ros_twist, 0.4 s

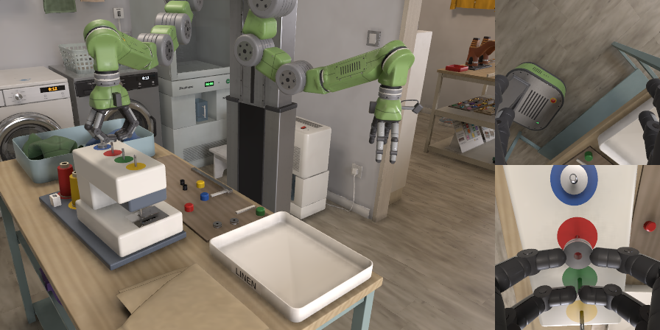R 600 104 1044, 0 0 -100, -99 12 0, 19, tips 19 -17 131, 18 18 131, -18 9 127, -18 -9 127. L 47 587 997, 0 0 -100, 84 55 0, 126, tips 18 74 147, 18 -74 147, -18 -74 147, -18 74 147. Base. Camera 1152 1040 1422, -70 -60 -39, -66 75 1

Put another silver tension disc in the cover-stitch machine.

right_twist: {linear: {x: 0.001, y: 0.000, z: -0.035}, angular: {x: 0.00, y: 0.00, z: 0.00}}
right_gripper: {position: 0.004}
right_thumb: {thumb_x: 0.000, thumb_y: 0.000, thumb_z: 0.000}
right_index: {index_x: 0.000, index_y: 0.000, index_z: 0.000}
right_middle: {middle_x: 0.000, middle_y: 0.000, middle_z: 0.000}
right_ring: {ring_x: 0.000, ring_y: 0.000, ring_z: 0.000}
left_twist: {linear: {x: 0.000, y: 0.000, z: 0.000}, angular: {x: 0.00, y: 0.00, z: 0.00}}
left_gripper: {position: 0.126}
left_thumb: {thumb_x: 0.000, thumb_y: 0.000, thumb_z: 0.000}
left_index: {index_x: 0.000, index_y: 0.000, index_z: 0.000}
left_middle: {middle_x: 0.000, middle_y: 0.000, middle_z: 0.000}
left_ring: {ring_x: 0.000, ring_y: 0.000, ring_z: 0.000}
cmd_vel: {linear: {x: 0.000, y: 0.000}, angular: {z: 0.000}}
